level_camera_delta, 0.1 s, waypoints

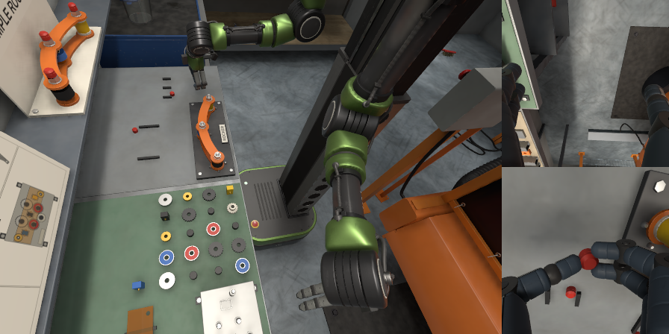R -136 650 776, 2 100 -3, 45 -4 -89, 8, tips 0 -12 129, 12 14 131, -12 12 131. L 257 571 32, -1 100 -9, 99 2 13, 126, tips 0 75 145, 12 -74 147, -12 -74 147. Base. Camera 702, 10 84 53, 99 -12 0

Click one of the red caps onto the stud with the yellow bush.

R518483472497503498492t500506497i500492496m500494496 L500501499500500500500 B500500500
